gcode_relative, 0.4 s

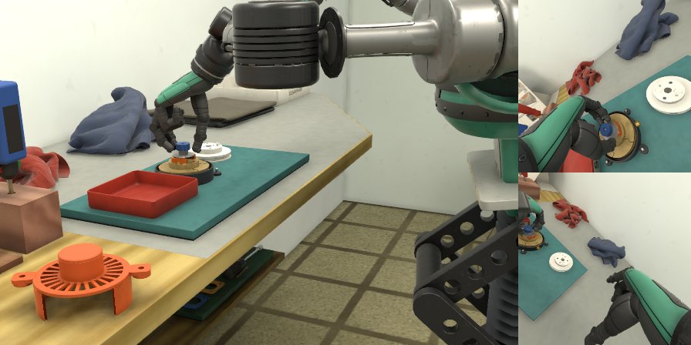R 429 -279 207, 0 0 -100, 100 0 0, 72, tips 15 -12 123, 16 105 124, 6 44 74, -10 40 67, -22 39 60. L 559 20 80, -1 1 -100, -100 6 1, 31, tips 16 -24 125, 24 -69 125, 6 -71 125, -10 -41 58, -22 -41 53. Base. Camera 170 1009 339, 24 -93 -28, -97 -24 -2

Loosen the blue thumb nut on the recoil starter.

T1 G91 G1 X0.0 Y0.0 Z0.0 A0.0 B0.0 C0.0 S71.8
T2 G91 G1 X-0.2 Y0.8 Z-0.1 A0.2 B-0.2 C-42.4 S32.4
T2 M100 (thumb) -0.3 -1.1 -1.0
T2 M100 (middle) 0.0 1.4 0.0
T2 M100 (ring) -0.7 -0.3 3.7
T2 M100 (little) 0.5 1.3 3.7
